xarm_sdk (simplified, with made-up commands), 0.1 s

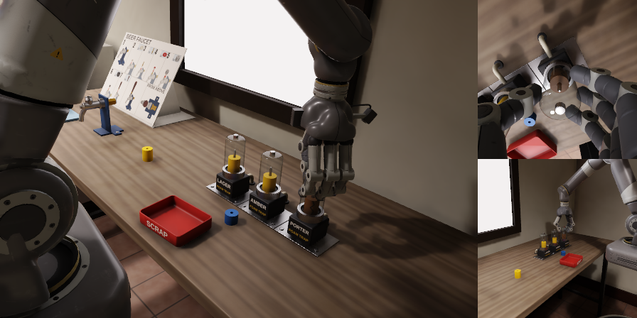R 575 -2 133, 0 0 -100, -44 -90 0, 43, tips 0 -31 175, 30 24 176, 0 35 178, -30 23 176. Camera 44 -416 485, 57 70 -43, 80 -60 6
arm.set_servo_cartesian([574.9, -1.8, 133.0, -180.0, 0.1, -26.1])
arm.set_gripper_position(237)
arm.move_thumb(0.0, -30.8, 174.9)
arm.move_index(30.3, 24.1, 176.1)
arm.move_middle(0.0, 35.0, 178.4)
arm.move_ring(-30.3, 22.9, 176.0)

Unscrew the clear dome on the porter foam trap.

arm.set_servo_cartesian([573.8, -3.0, 133.8, -180.1, 0.0, -0.6])
arm.set_gripper_position(154)
arm.move_thumb(0.0, -12.0, 168.7)
arm.move_index(30.3, 19.8, 175.4)
arm.move_middle(0.0, 19.2, 174.8)
arm.move_ring(-30.3, 18.7, 175.3)
